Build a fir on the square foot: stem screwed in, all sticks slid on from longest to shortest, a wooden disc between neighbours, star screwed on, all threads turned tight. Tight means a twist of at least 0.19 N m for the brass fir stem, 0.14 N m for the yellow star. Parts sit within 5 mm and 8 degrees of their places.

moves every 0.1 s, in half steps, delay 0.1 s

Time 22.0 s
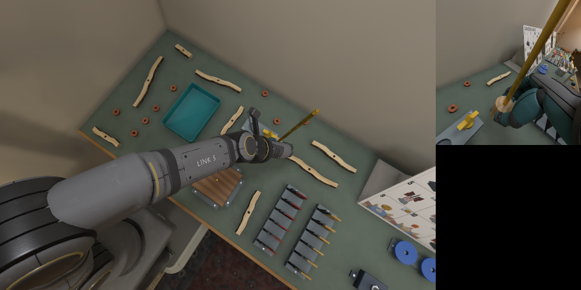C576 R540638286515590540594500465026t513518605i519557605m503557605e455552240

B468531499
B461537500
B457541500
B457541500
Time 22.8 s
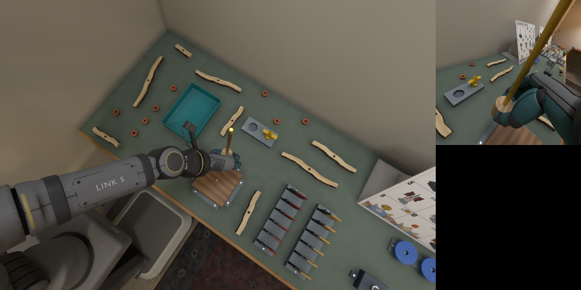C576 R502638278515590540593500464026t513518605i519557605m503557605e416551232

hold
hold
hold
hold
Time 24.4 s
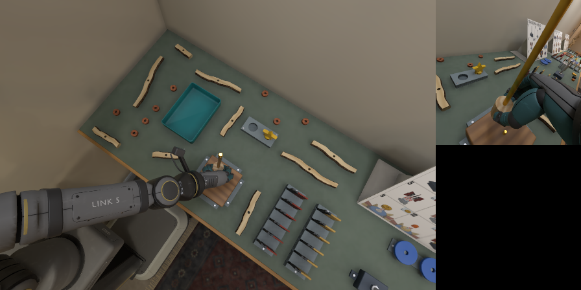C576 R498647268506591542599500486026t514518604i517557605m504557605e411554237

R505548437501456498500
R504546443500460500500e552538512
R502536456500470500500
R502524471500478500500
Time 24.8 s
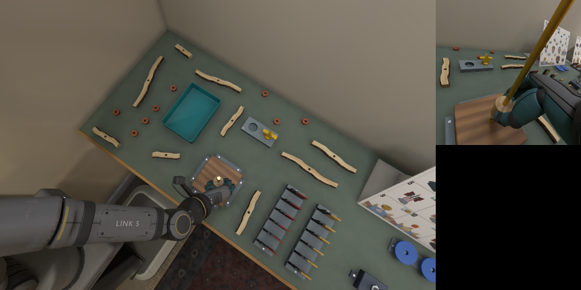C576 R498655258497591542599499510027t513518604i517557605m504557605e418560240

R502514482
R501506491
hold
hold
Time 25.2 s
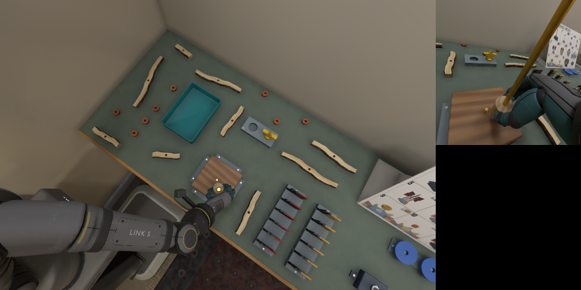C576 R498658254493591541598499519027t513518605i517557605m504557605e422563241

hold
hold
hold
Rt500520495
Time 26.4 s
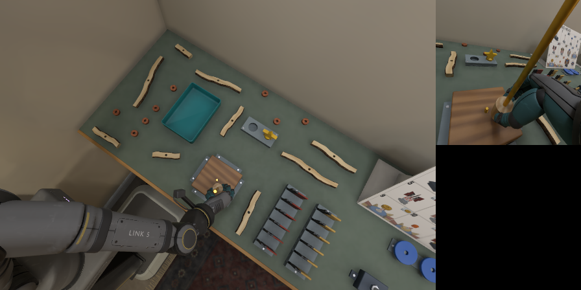C576 R498658254493591541598499520027t512518604i517557605m504557605e421562241

hold
R501498510497500501500
R498498522
R497500534494500501500
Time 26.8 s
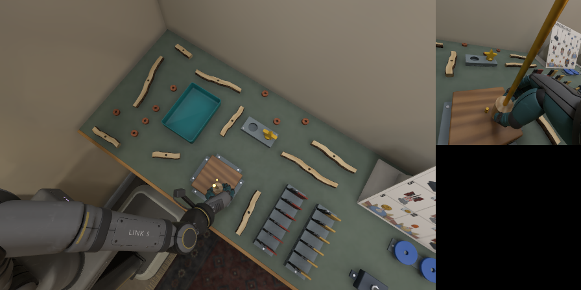C576 R498658255492591541598499520026t512518604i517557605m504557605e421562241

R496502540493500503500
R497508534
R498514525
R500516514
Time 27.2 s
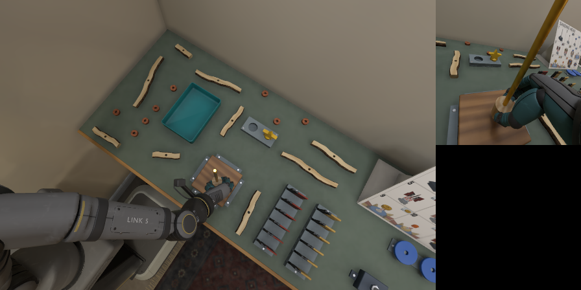C576 R497658260491592538598501520026t512518604i517557605m504557605e420562242

R501516506
R502512501
R500510500
R500508500
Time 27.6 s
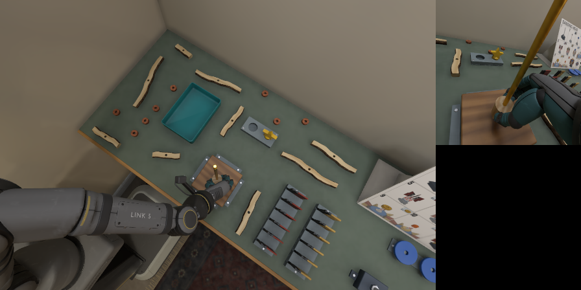C576 R497661262491592538598501520026t512518604i517557605m504557605e420564244

hold
hold
hold
hold
R500502500
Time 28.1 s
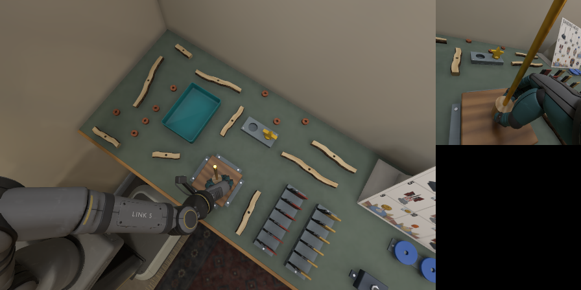C576 R497662262491592538598501520026t512518604i517557605m504557605e421565244

R500506500
R500510500
R500510500
hold
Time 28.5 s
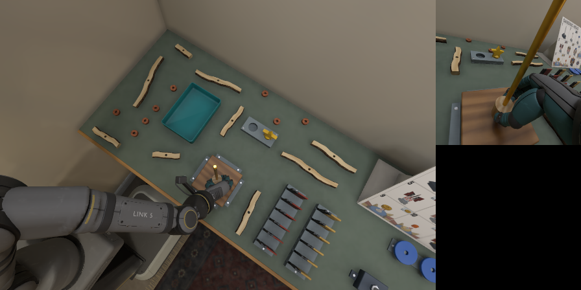C576 R497663262491592538598501519026t512518604i517557605m504557605e421565244

R500504500500502500500
R500504500500520500500
R500504500500544500500e468498520
R497502501500576500500
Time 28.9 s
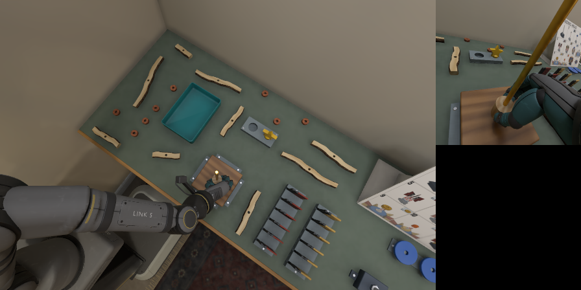C576 R497663262493592538599501515026t512518604i518557605m504557604e421565245

R496502500500602500500
R494504501500628500500t503521495m499495499
R493504500500644500500
R492502502500656500500e451550561
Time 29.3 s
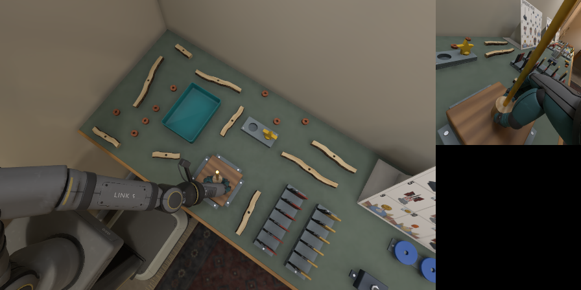C576 R498663261513592536593501463027t512517604i517556605m504556604e412565250

R491504503501660498500
R491504506501654498500
R490504508501642498500
R493504507500620500500t504523494
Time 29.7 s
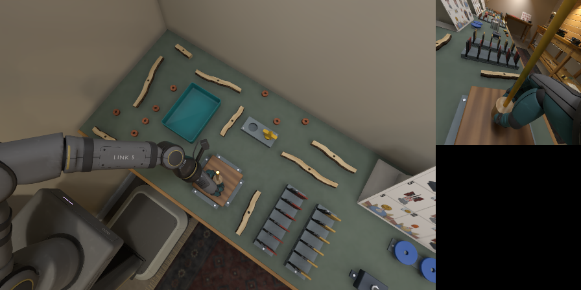C576 R498663261537592516537501407026t512517605i517555605m503556605e407573259

R493504507501594503500
R495504504501562503500
hold
hold
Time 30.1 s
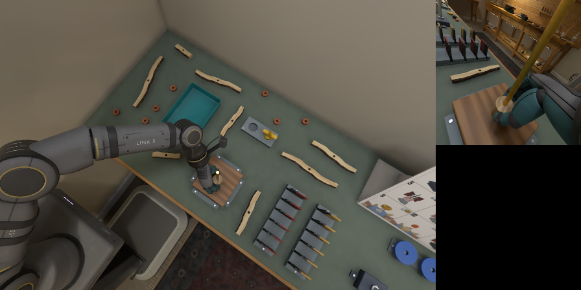C576 R497663261539592497489501401026t513518605i518557605m503556605e415584261

hold
hold
hold
R500504500500482500500t501516496i500490497m501496498
R501504498498460499500t500505499i500497499m500499499
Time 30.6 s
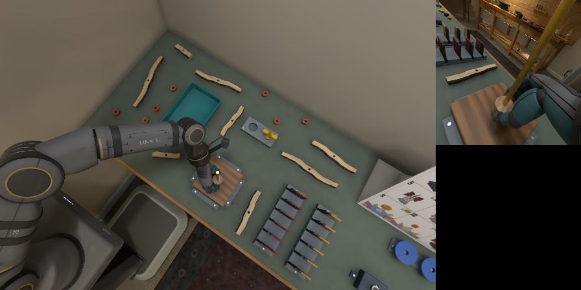C576 R497663261539592496485502401026t514518605i518557605m503556605e416586261

R501504498498430499500t500499500i500501500m500501500e454446494
R502502497498406499500t499499500
R503502495498382499500t499498500i500502500m500502501
R503500495498366499500t499498500i500502500m500503500
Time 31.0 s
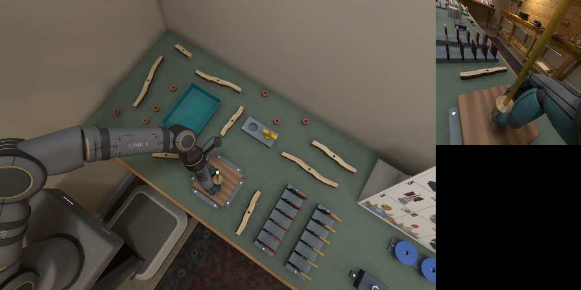C576 R497664261539592506514501401029t515516605i518558605m503558605e411580261

R502500494500356500500t499495500i500505500m500507500
R500502496500352500500i500505500
R499502497500350500500t499498500e544462454
R501500498500350500500t499501500e573478449
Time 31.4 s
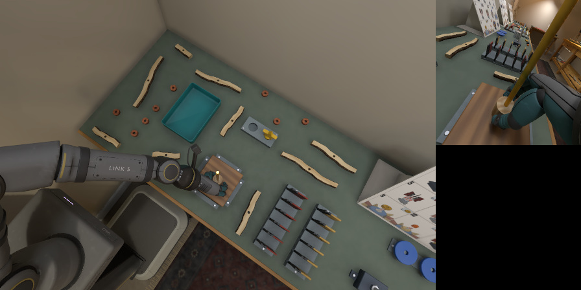C576 R498664261526592530576500435038t514512605i518562605m503563605e406570256

R503500499503348499500i500501501
R504500498502348501500e607518448
R504500498503348502500i500501500
R503500495501350503500
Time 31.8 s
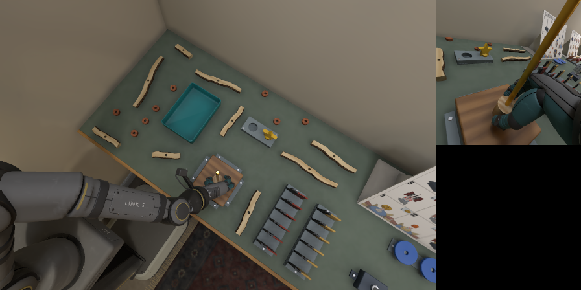C576 R498664262497592539600499510039t513513605i518565606m503565605e418568249

R505500496501350503500e610586459
R505502496500352504500
R504502498500360504500
R502504497500372504500t500503500i500498500m500498500
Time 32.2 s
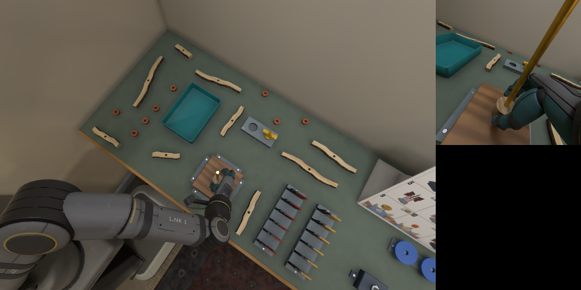C576 R498664263469592525563499578040t513513605i518565605m503565605e435578243

R501502498500392504500t500506500i500495500m500496500
R500502500501414503500m500496500
R500500500501444503500t500505499i500496500m500496500
Rt500505499i500496500m500496500
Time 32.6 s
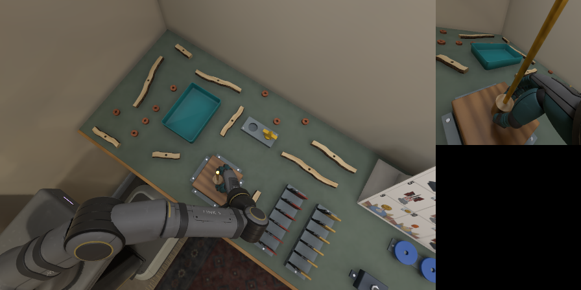C576 R498664262459591501505501600032t513517605i518561605m503562605e446594236

R498500499t499500500i500501500m500496500
Rt500499500i500501500m500498500
Rt500506499i500495499
R500500500500504500500t501513497i500491498m501497499
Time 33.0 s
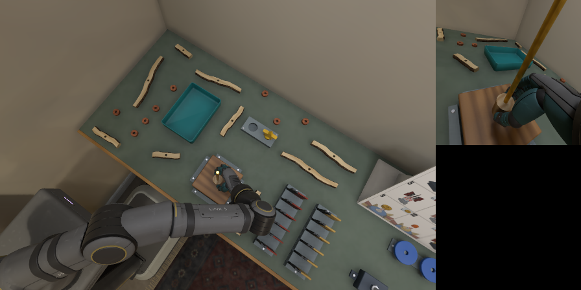C576 R498664262458591496492500600030t513518604i518562605m503559605e448599233

R501500498501520498500t501516496i499489498m501495499
R499500497501540498500t501512497i499491498
R499500494501568498500
R497500493500592500500t501512497
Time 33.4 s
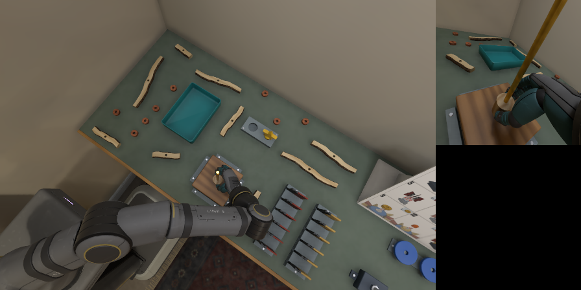C576 R498664262459591502504500600027t513520604i518560605m504559605e447596234

R497500493500616500500t501513497
R494500494500634500500t501515496i499491498m500496498e418394542
R493500493500644500500t501517495i500490497m500496498e406398542
R490500494502648501500t501520494i500490497m500496498e399408539
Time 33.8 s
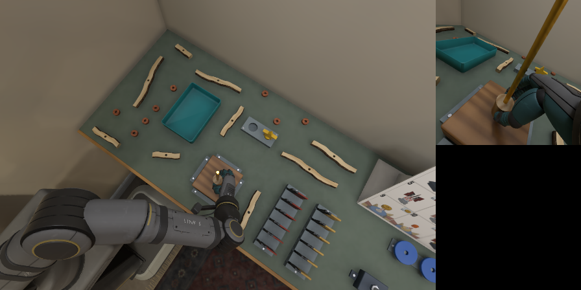C576 R498664262467591526560499580027t513519604i518558605m504558605e438581240

R490500494502650501500e392422538
R489502495502650501500t502521494i499491498e389442543
R488502497499650502500e384468554
R487502499499650502500e381498566
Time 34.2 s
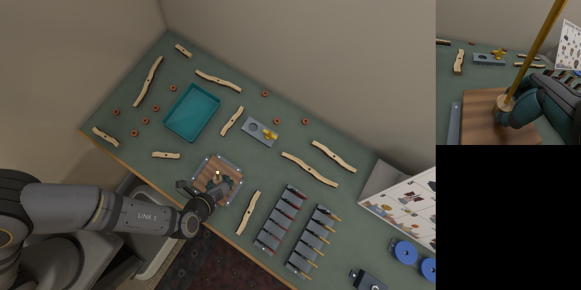C576 R497664261496591542599499514026t512519604i518558605m503558604e423569247

R488502500502652501500
R489502502503652499500
R491502506501652498500
R492502509501650498500e477582554
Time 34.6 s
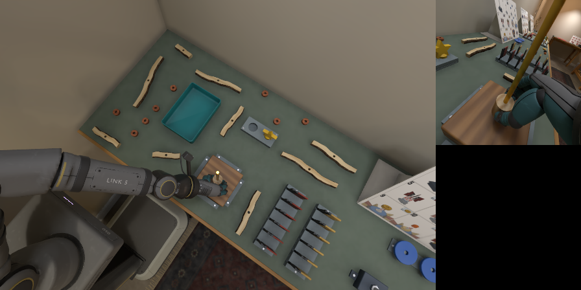C576 R497664261526591533579499439026t513519604i518558605m503558604e406570256

R492502509501642498500
R494502510501630498500
R495502508500608500500
R497504508500586500500
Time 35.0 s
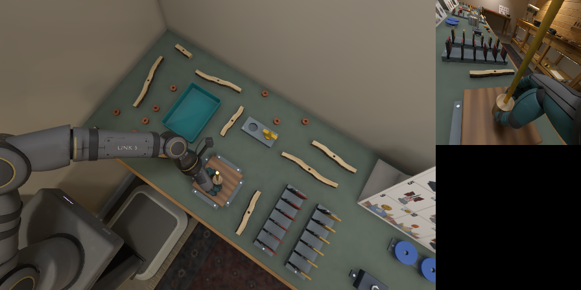C576 R497664261543590507516500401026t513520604i518559605m503558604e405581264

R498504506500554500500t503519495i499489497
R501502503500530500500
R499502502
hold
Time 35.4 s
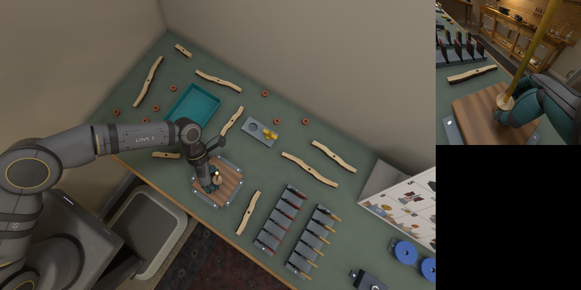C576 R496664262543590493486499401026t514520604i518559605m503558604e412590264

hold
R502502501
R502502501500494500500t501514497i500491498m500497500
R503502499500478500500t500505499i500497499m500499500
R503502499500454500500t500499500i500501500m500501500
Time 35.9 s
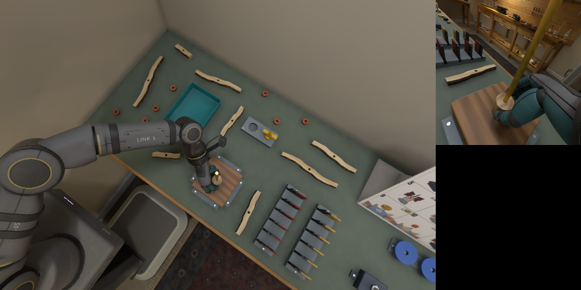C576 R496665262542590493485499401026t514520604i518559605m503558604e412590264

R505502496500422500500t500499500m500502500
R505500496500394500500t499498500i500502500m500502500
R504500493500370500500t499498500i500502500m500503500
R504498493499352502500t499495500i500504500m500504500
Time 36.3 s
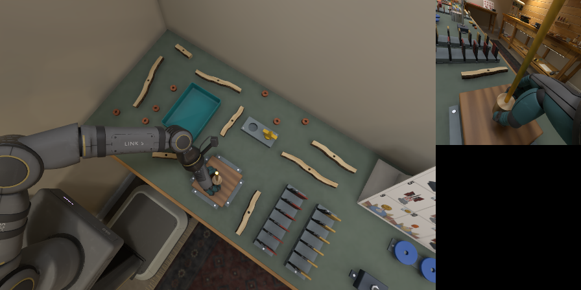C576 R497665261542590507517499401030t515518604i518561605m503561605e406584264

R503498492499342502500m500504500
R503498495499336502500t499497500e564420427
R504498498500334500500m500501501
R503498502500332500500t499500500e620466410
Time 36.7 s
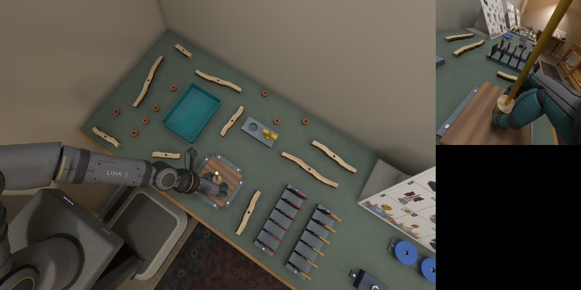C576 R498665261524591533582499443039t514513604i518565605m503565605e406571257

R502496504502332501500e626500419
R502496501503332502500
R501496498502332504500
R502500494500334504500t499501500
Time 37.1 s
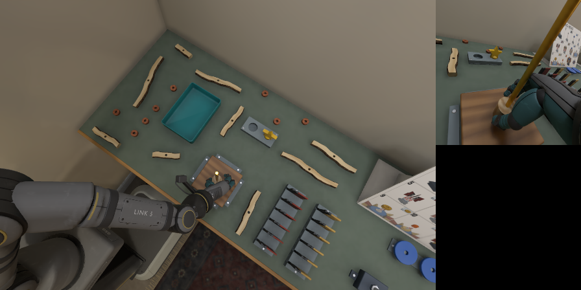C576 R498664263491591539596498527040t513513604i518565605m503565605e423568245

R503500492498344503500
R503502492498356503500t499501500i500497500m500497500
R502502494498380503500i500495500m500495500
R500502496498404503500m500495500
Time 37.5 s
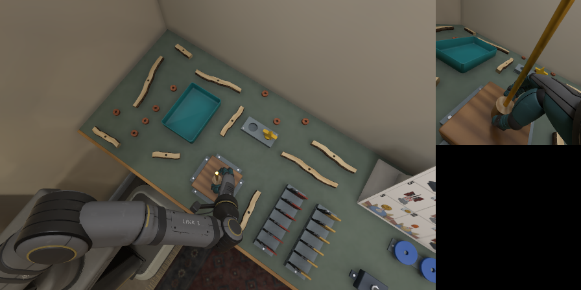C576 R497664262464591519544499590039t513513605i518564605m503564605e440582238

R499500497499438502500i500495500m500495500
Ri500495500m500495500
R498500499i499500500m500494500
Rt500504499i499498499m500499499
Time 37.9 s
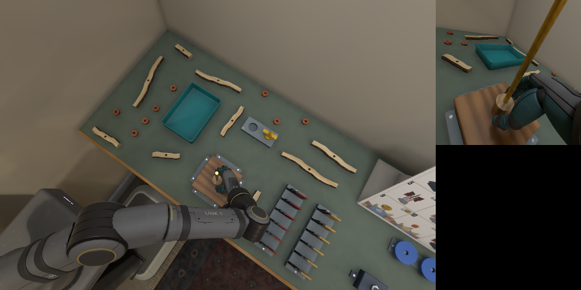C576 R497664261459591501504500600034t512513605i518560606m503559606e446593234

Rt501511498i499494498m500498498
R499500497500504500500t501517497i500489498m501495498
R499500497500522500500t502518496i500487497m501494498
R500500496500546500500m501493498
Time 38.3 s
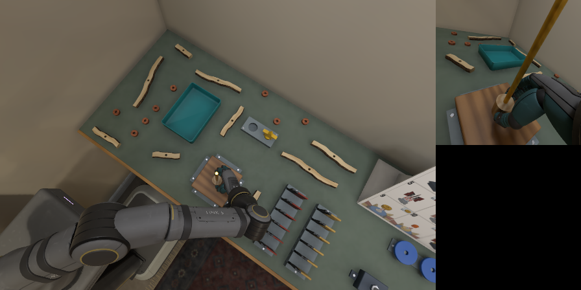C576 R497664261458591500502500600027t513519604i517559605m503558605e447594234

R498500496500576500500t501517496i499485496m500491498e459430531
R498500496500604500500
R496500495501628498500i499486496
R493500496501646498500t502519495m500493498
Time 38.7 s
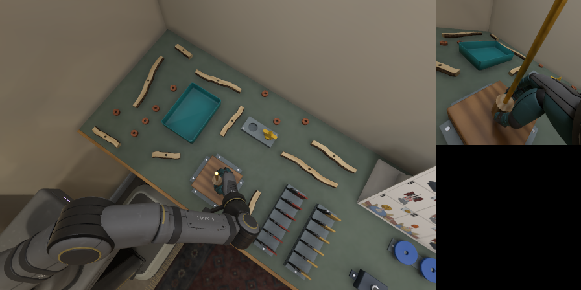C576 R497664261461591514533500594026t513518604i518557605m503556605e442585237

R492500495502658501500e396398535
R487502494502664501500e387416539
R486502496502666501500t503521495i499489497m501495498e381442552
R483504496501666503500e371476571
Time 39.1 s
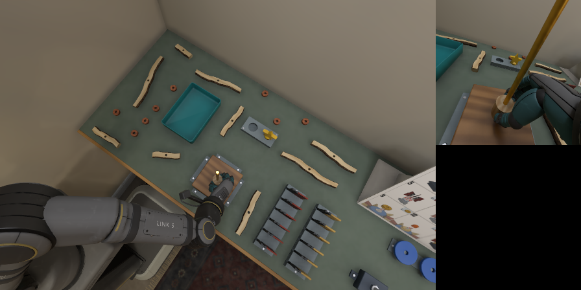C576 R498664262484591539591498542026t512517604i518556605m503555605e427570243

R484504499501666503500
R484504502502666501500
R486504507503666499500
R488502511503664499500e444596576
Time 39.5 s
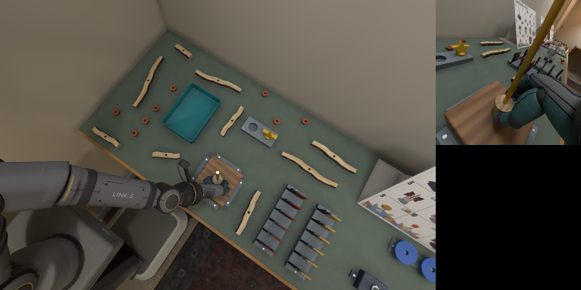C576 R497664261519591537590499457026t513518604i517557605m503556605e409568254

R491504513501656498500e494600553
R493504515501642498500
R494504513499620497500
R495504511500594500500
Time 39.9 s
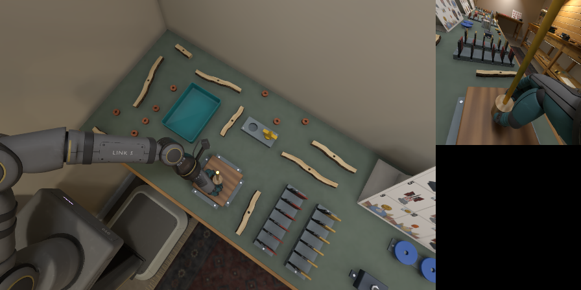C576 R497664261541590512528500404026t513518604i517557605m503556605e403582264

R497504508500562500500
hold
hold
Rt500520494
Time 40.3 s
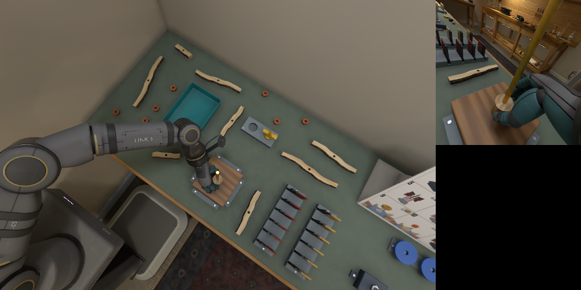C576 R496665261543590494487500401026t514518605i517557605m503556605e411591265

hold
hold
R502502501500480500500t499515496i500490497m500495498
R501502498500458500500t500505499i500497499m500498499
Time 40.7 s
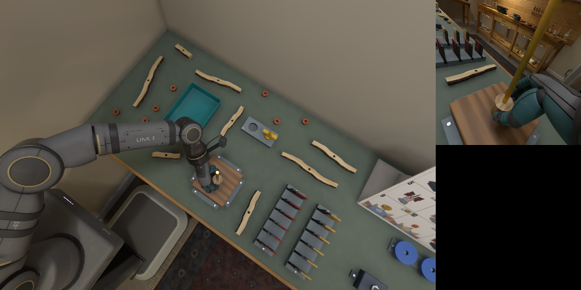C576 R496665261542590493485500401026t514518604i517557605m503556605e412591265

R501502498500430500500t500499500i500501500m500501500
R502502497500406500500t500499500m500502500
R505500496500382500500t499498500i500502500m500503500
R506500494498366499500t499498500i500502500m500503500
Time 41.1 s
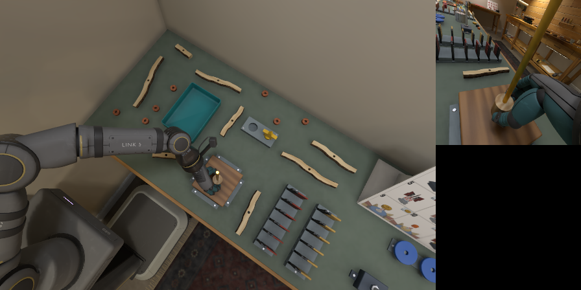C576 R496665261542590508520500402030t515516604i518559605m503558605e405585265

R504500493497356501500t499495500i500506500m500507500
R504500493497354501500t499496500
R503498495500352500500t499498500i500504500e587420413
R506496499500350500500t499501500
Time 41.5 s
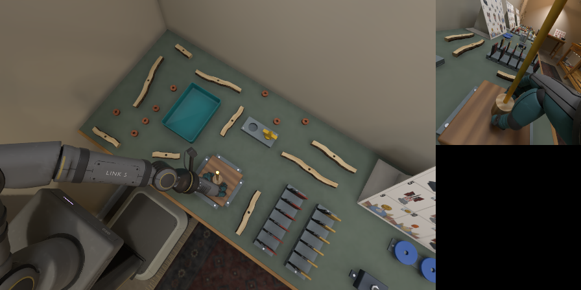C576 R497665261525591533581499441040t514512604i518565605m503564605e404573259

R506496502503350499500e622464400
R507494504502350501500t499501500
R506496502503350502500e612530434
R506498499501350503500
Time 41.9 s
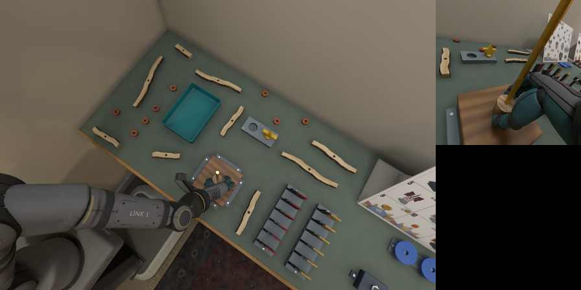C576 R498665262495591541599498516040t513513604i518565605m503565605e420565245

R505500496500350504500
R505502496498352503500
R505502496498360503500
R504502498496372502500t500503500i500497500m500498500
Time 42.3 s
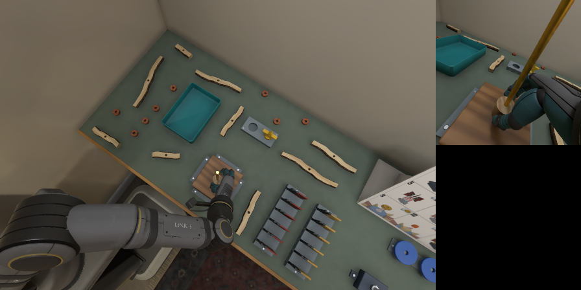C576 R498664263467591525558499582040t513513604i518565605m503565605e436575238

R501502498496394502500t500505500i500495500m500495500
R500502500499416502500t500505500i500495500
R498502499499446502500t500505500i500494500m500495500
Rt500504500i500494500m500495500
